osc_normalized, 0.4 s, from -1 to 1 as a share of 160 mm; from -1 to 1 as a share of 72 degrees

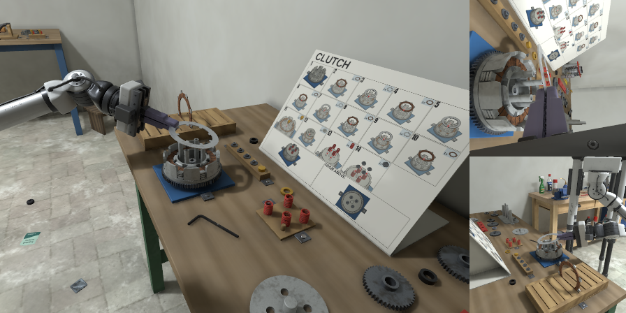R 587 -154 121, 6 -97 -25, 5 -25 97, 1. Base. Camera 71 -459 392, 83 25 -51, 31 -95 5

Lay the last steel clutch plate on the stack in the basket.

[-0.050, -0.001, -0.023, -0.020, -0.018, -0.014, 0.99, 0.000, 0.000, 0.000]
